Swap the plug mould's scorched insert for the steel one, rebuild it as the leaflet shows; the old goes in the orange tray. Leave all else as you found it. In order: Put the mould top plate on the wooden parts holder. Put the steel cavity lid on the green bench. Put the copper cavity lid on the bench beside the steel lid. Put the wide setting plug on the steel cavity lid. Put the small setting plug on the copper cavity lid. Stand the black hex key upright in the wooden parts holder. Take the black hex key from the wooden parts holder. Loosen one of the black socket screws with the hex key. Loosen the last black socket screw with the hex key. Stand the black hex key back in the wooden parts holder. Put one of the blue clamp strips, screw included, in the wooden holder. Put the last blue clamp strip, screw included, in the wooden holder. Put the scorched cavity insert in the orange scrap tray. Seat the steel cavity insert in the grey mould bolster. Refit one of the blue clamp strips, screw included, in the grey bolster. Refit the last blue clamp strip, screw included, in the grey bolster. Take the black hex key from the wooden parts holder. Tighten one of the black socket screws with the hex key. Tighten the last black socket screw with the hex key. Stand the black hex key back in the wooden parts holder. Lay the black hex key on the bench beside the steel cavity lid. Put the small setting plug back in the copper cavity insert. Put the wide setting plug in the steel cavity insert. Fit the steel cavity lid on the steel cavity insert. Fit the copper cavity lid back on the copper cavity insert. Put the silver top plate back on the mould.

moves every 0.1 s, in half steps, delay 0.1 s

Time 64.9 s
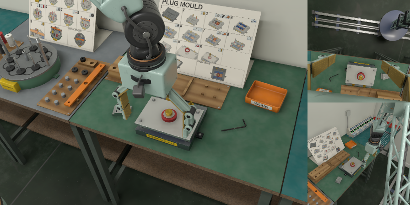C546 R482672397500600500410500544176e412493384

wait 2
R498500501
B500499500
R495500503 B500497500
R495500503 B500496500
R493500502 B500496500
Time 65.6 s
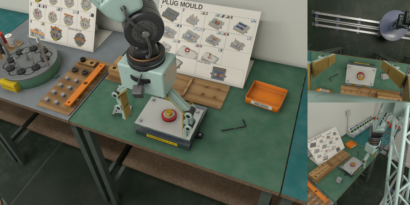C546 R482672397500600500410500544176e412493384

R493500504 B500496500
R491500504 B500495500
R490500506 B500494500
R488500505 B500493500
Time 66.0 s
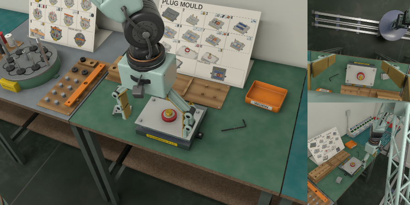C546 R482672397500600500410500544176e413493384

R488500507 B500493500
R486500506 B500492500
R483500508 B500492500
R483500510 B500491500
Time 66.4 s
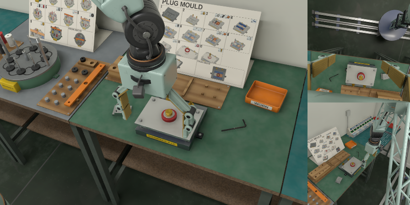C546 R482672397500600500410500544176e414492383

R483500510 B500490499
R481500509 B500489500
R481500509 B500489500
R478500511 B500488500
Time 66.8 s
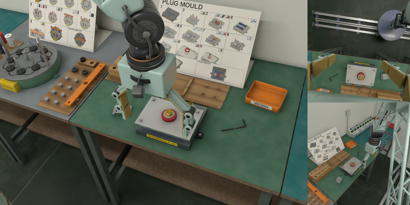C546 R482672397500600500410501544176e416491383

R478500511 B500488499
R478500511 B500487500
R476500512 B500487500
R474500512 B500486500
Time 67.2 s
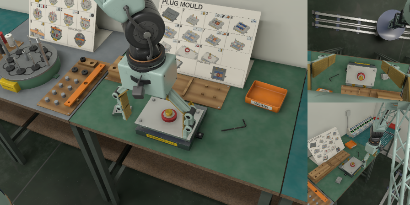C546 R482672397500600500410500544176e418489382

R474500512 B500485500
R474500513 B500485500
R474500513 B500485500
R471500515 B500484499
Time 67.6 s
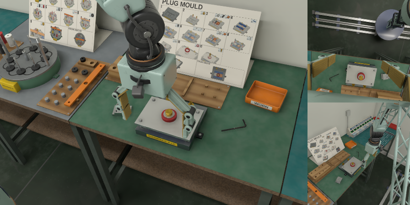C546 R482672397501600500410501544176e421488381

R471500515 B500484499
R471500515 B500483500
R471498515 B500483500
R469500514 B500483500
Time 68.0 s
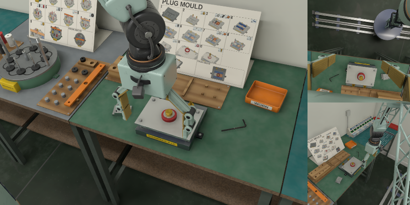C546 R482672397501600500410501544176e424486380

R469500514 B500483500
R469500516 B500482500
R469500516 B500482500
R467500516 B500482499
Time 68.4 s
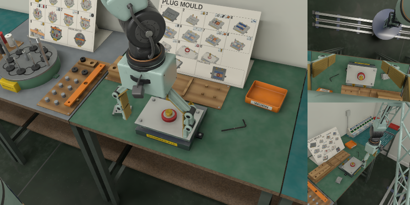C546 R483672397501600500410501544176e427485379

R467500516 B500482500
R467500516 B500481500
R468500518 B500481500
R468500518 B500482499
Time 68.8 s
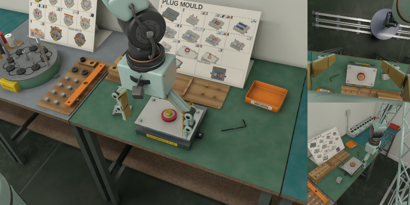C546 R482672397501600500410501544176e430483377

R467500516 B500482499
R467500516 B500481500
R467500516 B500481500
R467500516 B500481500
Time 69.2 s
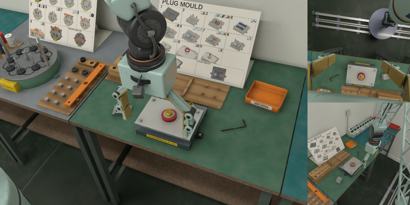C546 R483672397501600500410501544176e434482376

R466500518 B500481500
R469500516 B500482500
R467500516 B500482499
R467500516 B500482499
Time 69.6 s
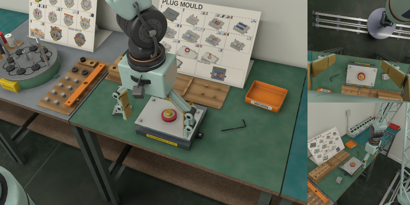C546 R483672397501600500410501544176e437481375

R469500516 B500482500
R469500514 B500482500
R469500516 B500482500
R469500514 B500482500
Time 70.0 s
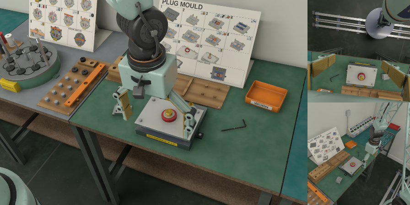C546 R483672397501600500410501544176e440480374

R471500515 B500483500
R469500514 B500484500
R471500515 B500484500
R473500515 B500484500
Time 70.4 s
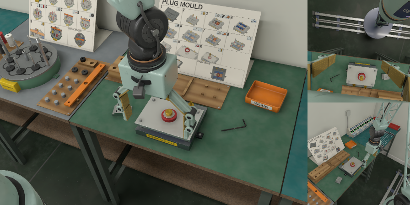C546 R483672396501600500410501544176e443479373

R474500513 B500484499
R472500513 B500485499
R474500513 B500485500
R476500512 B501486500
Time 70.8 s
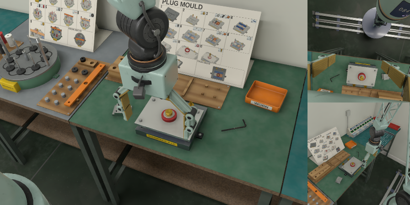C546 R483672396501600500410501545176e446478372

R476500512 B501487500
R476500512 B500487500
R476498510 B499487500
R480500511 B500488500
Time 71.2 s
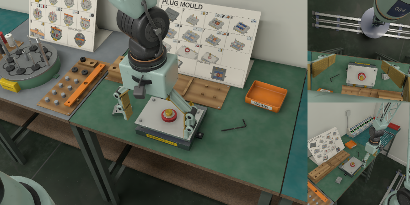C546 R483672396501600500410501545176e448477372

R480502511 B501489500
R481500509 B500489500
R483500508 B499490499
R483500508 B500490499
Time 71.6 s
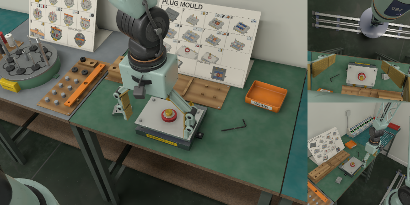C546 R483672396500600500410501545176e450477371

R485500510 B501491500
R486500506 B500492500
R486500506 B500493500
R486500506 B500493500
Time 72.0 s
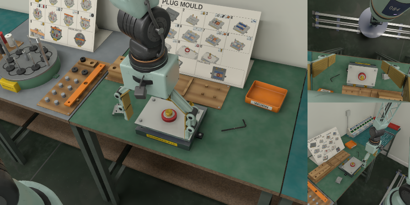C546 R484672396500600500411500545176e452477371

R490500508 B500493500
R489498503 B500494500
R493500504 B500496500
R493500502 B500496500
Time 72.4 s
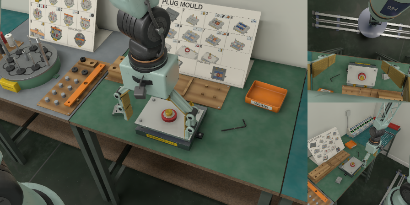C546 R484672396500600500410500545176e453476370

R493500502
B500497500
R496500501
hold
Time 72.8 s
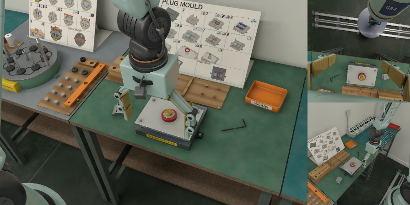C546 R483672396500600500411500545176e454476370

hold
R499500502
hold
hold
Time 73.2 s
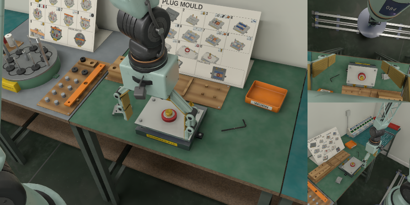C546 R483672396500600500411500545176e454476370

hold
R504498516500484500500
R506494531500466500500
R511492551500446500500
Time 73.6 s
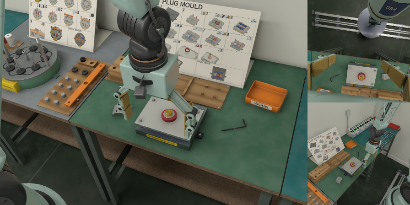C546 R484672397500600500409500541176e454476370

R515490560500434500500
R515490566500428500500
R514490568502426501500
R514488568502428501500
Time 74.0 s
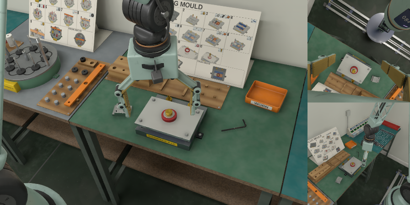C546 R486670409500600499400500498176e452478375

R514490568502428501500
R513490568502428501500
R515490566504428501500
R515488566504430501500
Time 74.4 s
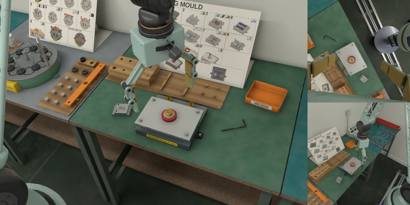C546 R489668423500600499415499448176e452480381

R514490562502432501500
R511492551502446499500
R508494538504460499500
R503496518504480499500
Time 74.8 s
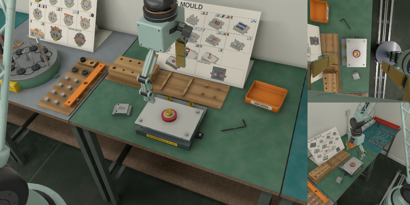C546 R492666435500600498448498415176e452482387

hold
hold
hold
hold
